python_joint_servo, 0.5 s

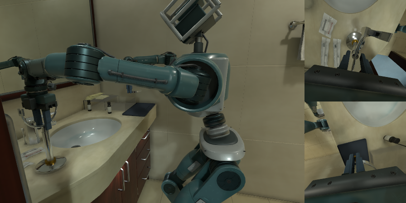R joints 117 60 -115 94 -77 88 -57, 473 -354 179, 0 1 -100, 100 -4 0, 7. L joints 107 36 -110 65 -73 86 -68, 582 278 169, 0 -1 -100, -100 8 -1, 30. Torso joints 347. Base. Camera 57 767 406, 21 -94 -25, -98 -22 -2
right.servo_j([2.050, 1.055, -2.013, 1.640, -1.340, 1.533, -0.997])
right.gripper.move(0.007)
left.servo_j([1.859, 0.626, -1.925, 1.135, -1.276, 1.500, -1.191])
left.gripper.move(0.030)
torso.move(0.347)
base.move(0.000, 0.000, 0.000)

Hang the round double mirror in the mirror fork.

right.servo_j([1.998, 0.803, -1.958, 1.460, -1.179, 1.595, -0.652])
right.gripper.move(0.000)
left.servo_j([1.966, 0.589, -1.865, 1.064, -1.211, 1.647, -1.100])
